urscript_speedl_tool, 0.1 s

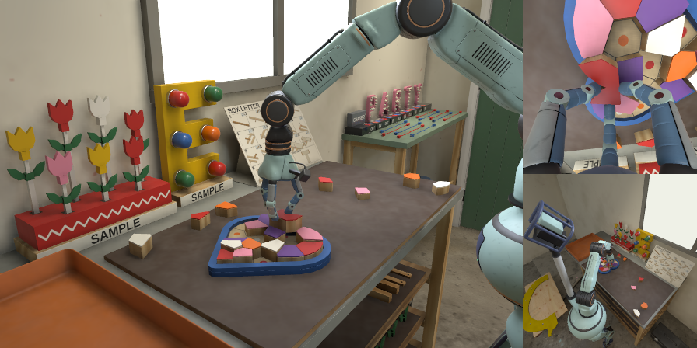R 35 394 916, 0 100 0, -99 0 -15, 28, tips 0 -22 146, 20 11 146, -18 10 146. Base. Camera 481, 0 31 95, 100 2 0

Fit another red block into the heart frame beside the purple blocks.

speedl(in_tool([0.001, 0.000, 0.055, 0.00, 0.00, 0.00]), a=5)
rq_move(231)
set_thumb([0.000, 0.000, 0.000])
set_index([0.000, 0.000, 0.000])
set_middle([0.000, 0.000, 0.000])
set_base([0.000, 0.000, 0.00])
